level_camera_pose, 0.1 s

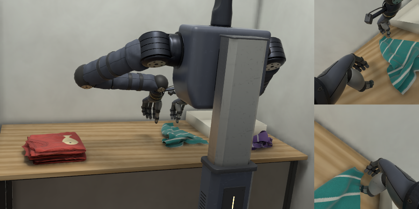R 138 556 1929, -6 100 4, -34 -5 94, 43, tips 15 18 124, 21 76 126, 4 75 125, -13 76 122, -27 78 110. L 25 486 1669, 3 100 7, 28 6 -96, 42, tips 15 -18 125, 21 -75 126, 4 -75 125, -12 -76 121, -28 -78 109. Base. Camera 610, 2 24 97, 100 -7 0
R535639732494600504466495594043t500500500i500500500m500500500r500500500l500500500 L506622667503600507528506404042t500500500i500500500m500500500r500500500l500500500 B500500500

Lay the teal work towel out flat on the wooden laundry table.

R534638733494600504466495594043t500500499m500501500 Li500499500
